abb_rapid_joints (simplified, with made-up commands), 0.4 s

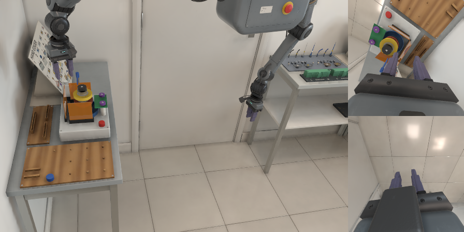R joints 26 34 -112 67 -14 -26 -156, 169 -269 649, 0 0 -100, -100 0 0, 30. L joints 37 110 -79 88 -51 17 87, 178 730 1087, -1 0 -100, -19 98 0, 42. Torso joints 618. Base. Camera -1006 815 1777, 71 -35 -61, -39 -92 8
T_ROB_R: MoveAbsJ [25.7,34.2,-111.7,66.9,-13.6,-26.0,-155.9], v10, fine, tool0;
T_ROB_R: g_MoveTo 29.7;
T_ROB_L: MoveAbsJ [37.1,109.9,-78.7,88.0,-51.0,16.8,87.1], v10, fine, tool0;
T_ROB_L: g_MoveTo 42.1;
Set_torso [618.2];
Set_base [0.0,0.0,0.0];

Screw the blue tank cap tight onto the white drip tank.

T_ROB_R: MoveAbsJ [25.6,34.2,-111.7,66.8,-13.5,-25.9,-155.9], v10, fine, tool0;
T_ROB_L: MoveAbsJ [39.6,118.1,-90.4,83.8,-45.0,25.6,91.6], v300, fine, tool0;
Set_base [-0.2,0.0,0.0];
